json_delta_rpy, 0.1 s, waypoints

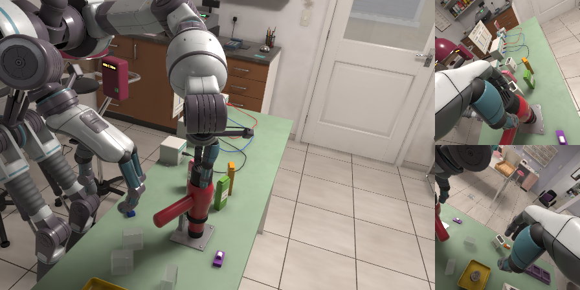R 632 -493 340, 0 0 -100, 100 0 0, 57, tips 21 19 153, 30 97 155, 5 96 155. L 714 -185 227, 0 0 -100, 37 -93 0, 67, tips 21 -14 153, 30 -101 154, 6 -101 154. Camera 938 -929 740, -22 85 -48, 94 31 11

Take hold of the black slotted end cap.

{"right": {"position": {"x": 1.0, "y": 0.1, "z": -0.3}, "rotation": {"roll": 0.0, "pitch": 0.0, "yaw": 0.1}, "thumb": {"thumb_x": 0.1, "thumb_y": -0.5, "thumb_z": 0.0}, "index": {"index_x": 0.0, "index_y": 0.1, "index_z": 0.0}, "middle": {"middle_x": 0.0, "middle_y": 0.9, "middle_z": 0.0}}, "left": {"position": {"x": 0.2, "y": 1.2, "z": -0.3}, "rotation": {"roll": 0.0, "pitch": 0.3, "yaw": -0.9}, "grip": 0.31, "thumb": {"thumb_x": 0.0, "thumb_y": -13.5, "thumb_z": 0.0}, "index": {"index_x": 0.0, "index_y": 12.6, "index_z": -0.3}, "middle": {"middle_x": 0.0, "middle_y": 12.9, "middle_z": 0.0}}}
